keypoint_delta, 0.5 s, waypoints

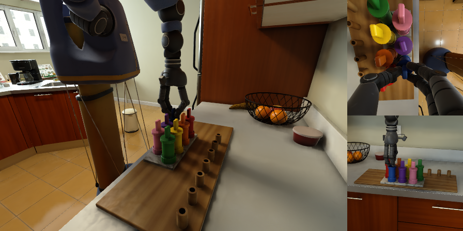R -4 227 617, 0 100 0, -84 0 54, 7, tips 0 -17 177, 15 12 178, -15 12 178. Base. Camera 365, -1 37 93, 100 2 0

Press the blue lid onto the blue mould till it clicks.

R500507499494500505505500497t500503499i500497499m500497499 B500500500
